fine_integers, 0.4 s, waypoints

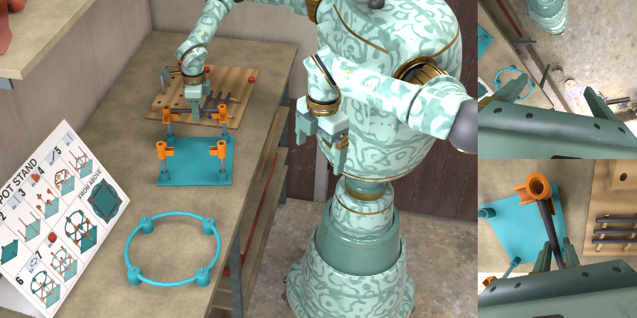R 414 -326 119, 1 0 -100, -39 -92 0, 23. L 313 253 379, 0 0 -100, -23 97 0, 110. Base. Camera 807 1109 1228, -26 -71 -66, -93 37 -4
41399,-32563,11863,-30786,6218,-224,2322,31260,25251,37890,-3620,31168,-8,11000,0,0,0

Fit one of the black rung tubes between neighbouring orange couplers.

41471,-32555,12692,-30782,6228,-233,2322,31267,25264,37917,-3622,31166,-11,11000,-3,-2,1
